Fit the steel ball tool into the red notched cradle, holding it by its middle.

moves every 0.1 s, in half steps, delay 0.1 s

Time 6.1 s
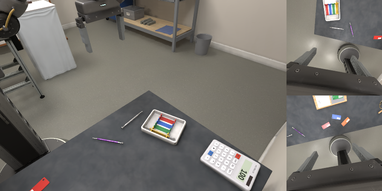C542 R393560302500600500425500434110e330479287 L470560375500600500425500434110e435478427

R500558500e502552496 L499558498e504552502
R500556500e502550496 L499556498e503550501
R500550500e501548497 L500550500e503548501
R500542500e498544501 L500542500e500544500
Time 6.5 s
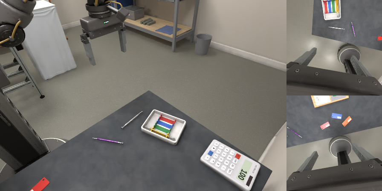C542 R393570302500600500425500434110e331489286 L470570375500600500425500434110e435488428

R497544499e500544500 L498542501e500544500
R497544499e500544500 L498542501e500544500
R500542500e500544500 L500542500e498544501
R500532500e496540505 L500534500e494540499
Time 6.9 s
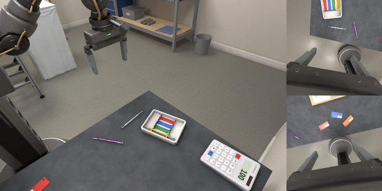C542 R393580302500600500425500434110e331500286 L470580375500600500425500434110e435499428

R500518500e497526507 L500518500e493526497
hold
hold
hold
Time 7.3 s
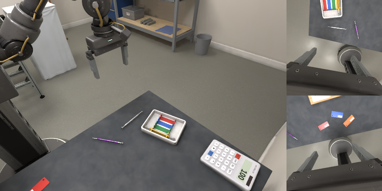C542 R393582302500600500425500434110e330503287 L470582375500600500425500434110e434502427

hold
hold
L507512493497508499485
L515524487494518499469
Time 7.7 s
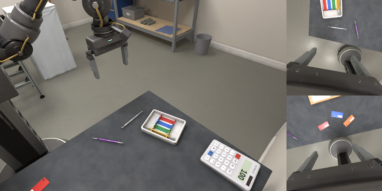C542 R393582302500600500425500434110e330503287 L470583375500600500425500434110e435502427

L522536483491528501500
L524538482488536501470
L521536481488538501500
L518532483487538499483
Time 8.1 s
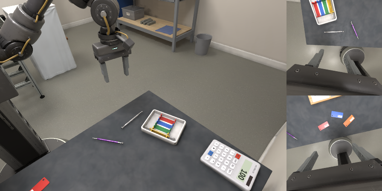C542 R393582302500600500425500434110e330503287 L475590371499600493412495453064e439507428

L516530484487538499500
L516530484487538499483
L516530484487538499500
L514528486487538502500
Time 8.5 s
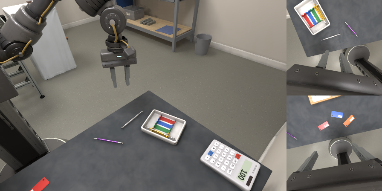C542 R393582302500600500425500434110e330503287 L478596368496599485403493478033e443511428

L514526488487538502500
L512526489487538499500
L511528488487538499500
L511528488487538499500
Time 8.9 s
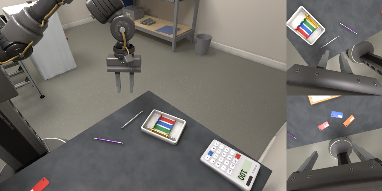C542 R393582302500600500425500434110e330503287 L481601366492597479400492502033e445515429

L511528488488538501500
L511528488488538501500
L511528488488538501500
L512530489487538499500
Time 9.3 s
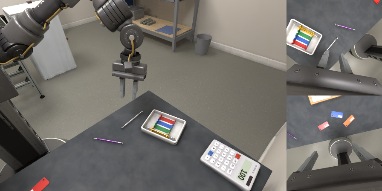C542 R393582302500600500425500434110e330503287 L483606364485596474404493528033e448519427

L510534491487538499500
L510536491487538499500
L509540489487538502500
L509542492488534501500
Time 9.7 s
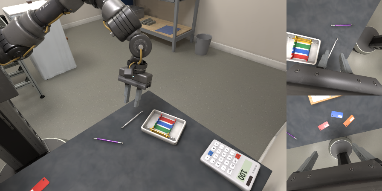C542 R393582302500600500425500434110e330503287 L485613362478593471415496553033e451523423

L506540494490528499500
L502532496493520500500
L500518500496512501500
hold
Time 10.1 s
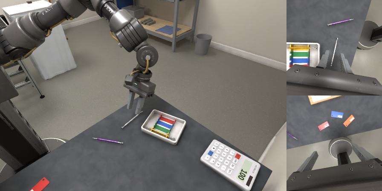C542 R393582302500600500425500434110e330503287 L486621361472591470427499568033e455529419

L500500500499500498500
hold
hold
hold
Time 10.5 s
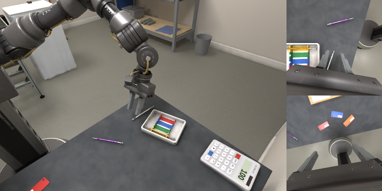C542 R393582302500600500425500434110e330503287 L486621361472591470427500568033e455529419

hold
L505518504500502500500
L513536508
L511544509
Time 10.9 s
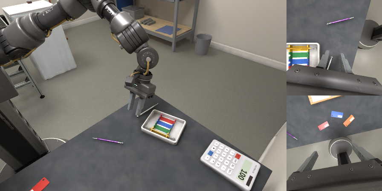C542 R393582302500600500425500434110e330503287 L487623361472591470427500569033e455529419

L506538506
L500528500500502500500
L499520498
L499512498
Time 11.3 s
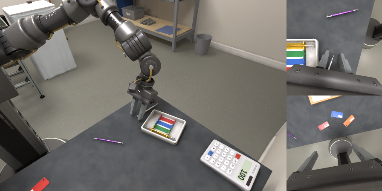C542 R393582302500600500425500434110e330503287 L488630362471591471428500569033e457534417

hold
hold
L500500500500498500467
hold
hold
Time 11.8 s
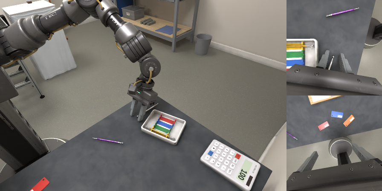C542 R393582302500600500425500434110e330503287 L488631362472591470428500569033e457535417

hold
hold
hold
hold
hold
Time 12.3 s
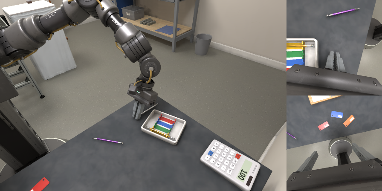C542 R393582302500600500425500434110e330503287 L488631362472591470427500569006e457535417

L500480500500498500500
L502462499500492500500
L505452497500480500500
L506460498500468500500
L511468495500462500500
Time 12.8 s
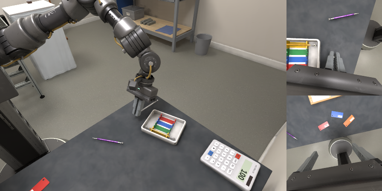C542 R393582302500600500425500434110e330503287 L489625362474591469423500564006e456532420

L516476494500462500500
L518482495500462500500
L522484493500460500500
L522486493500460500500
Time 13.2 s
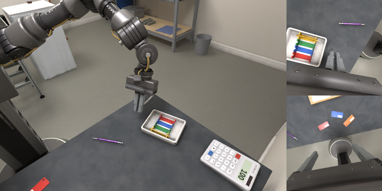C542 R393582302500600500425500434110e330503287 L491620361483591463409500542006e455531426

L522490493500462500500
L523492494502462499500
L523496494500462500500
L524496493500460500500
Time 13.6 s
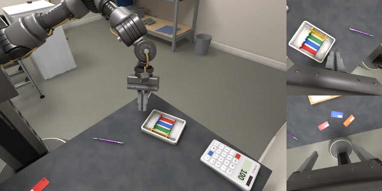C542 R393582302500600500425500434110e330503287 L496618360494591460401500513006e454532430

L523498494500460500500
L523496494500462500500
L521498495500462500500
L523498494499460498500
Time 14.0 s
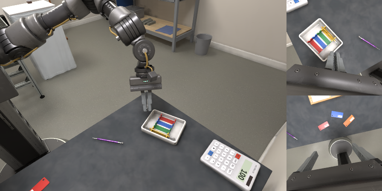C542 R393582302500600500425500434110e330503287 L501618359504591459401500490006e455533431

L523500494501460497500
L522500497502462499500
L522500497500462500500
L524500496500460500500
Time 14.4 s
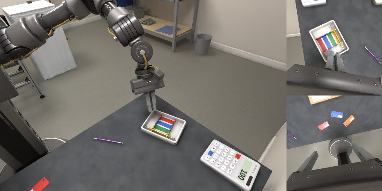C542 R393582302500600500425500434110e330503287 L505618358515591462407500463006e455534430

L524502496500460500500
L525502495500462500500
L524502496500462500500
L527502497500462500500
